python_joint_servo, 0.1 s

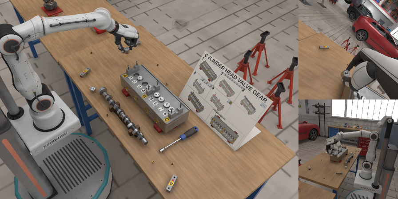R joints 6 -9 112 -10 46 -14, 586 -33 185, 1 0 -100, 100 -9 0, 12, tips 23 43 176, 22 90 178, 9 64 89, -14 61 80, -31 59 72. Torso joints 377. Base. Camera -123 -1041 1178, 43 49 -76, 75 -66 0
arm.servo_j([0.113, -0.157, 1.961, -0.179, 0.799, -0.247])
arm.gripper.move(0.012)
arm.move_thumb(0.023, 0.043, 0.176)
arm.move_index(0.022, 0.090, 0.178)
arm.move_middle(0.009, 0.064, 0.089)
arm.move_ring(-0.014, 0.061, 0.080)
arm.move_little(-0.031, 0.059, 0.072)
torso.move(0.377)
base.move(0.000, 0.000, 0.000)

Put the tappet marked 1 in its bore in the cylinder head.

arm.servo_j([0.231, -0.179, 1.926, -0.113, 0.882, -0.432])
arm.gripper.move(0.000)
arm.move_thumb(0.024, 0.062, 0.171)
arm.move_index(0.025, 0.071, 0.172)
arm.move_ring(-0.014, 0.062, 0.079)
arm.move_little(-0.030, 0.059, 0.073)
